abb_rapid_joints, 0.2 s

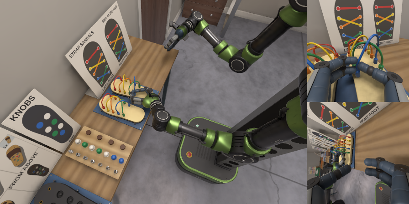R joints 23 3 104 94 -96 85, 536 -173 954, 45 69 -56, 10 -67 -74, 27, tips 0 -22 129, 12 22 131, -12 22 130. L joints 1 -8 99 73 -57 9, 606 107 882, 96 -24 -17, -27 -95 -18, 0, tips 0 8 130, 12 -9 131, -12 -10 130. Torso joints 597. Base. Camera 359 503 1586, 16 -46 -87, -93 -37 3
T_ROB_R: MoveAbsJ [23.0,2.6,104.2,94.3,-96.0,85.3], vmax, fine, tool0;
T_ROB_R: g_MoveTo 27.0;
T_ROB_R: Set_thumb [0.0,-22.5,129.4];
T_ROB_R: Set_index [11.5,21.6,130.8];
T_ROB_R: Set_middle [-11.5,21.7,130.4];
T_ROB_L: MoveAbsJ [1.3,-7.6,98.7,72.6,-57.5,8.7], vmax, fine, tool0;
T_ROB_L: g_MoveTo 0.0;
T_ROB_L: Set_thumb [0.0,7.6,130.1];
T_ROB_L: Set_index [11.5,-8.9,131.0];
T_ROB_L: Set_middle [-11.5,-9.6,130.3];
Set_torso [597.0];
Set_base [0.0,0.0,0.0];

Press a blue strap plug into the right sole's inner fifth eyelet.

T_ROB_R: MoveAbsJ [23.0,2.8,104.0,94.3,-95.9,85.4], vmax, fine, tool0;
T_ROB_R: g_MoveTo 27.3;
T_ROB_R: Set_thumb [0.0,-22.9,129.6];
T_ROB_R: Set_index [11.5,21.7,130.7];
T_ROB_R: Set_middle [-11.5,21.8,130.3];
T_ROB_L: MoveAbsJ [1.3,-7.5,97.1,73.4,-57.1,7.3], vmax, fine, tool0;
T_ROB_L: Set_thumb [0.0,-2.1,123.5];
T_ROB_L: Set_index [11.5,-0.5,126.9];
T_ROB_L: Set_middle [-11.5,-2.6,127.4];
Set_base [-0.1,-0.1,0.0];
